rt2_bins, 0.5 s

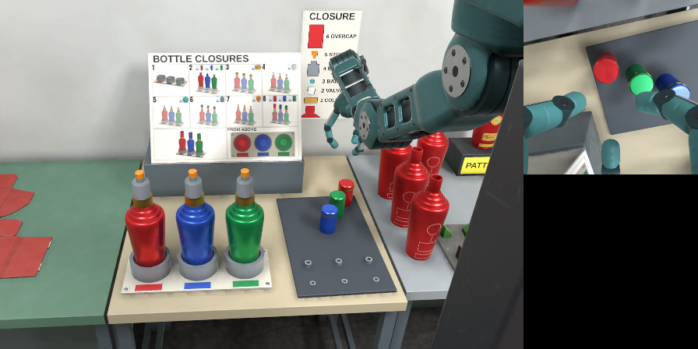R 661 -71 201, -1 1 -100, -67 74 1, 52, tips 0 -34 152, 29 17 152, -30 17 152. Base. Camera -422 391 839, 82 -18 -54, -19 -98 2

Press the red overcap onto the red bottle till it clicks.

0 130 121 126 127 127 125 166 128 128 128 128 128 128 128 128 128 128 128 128
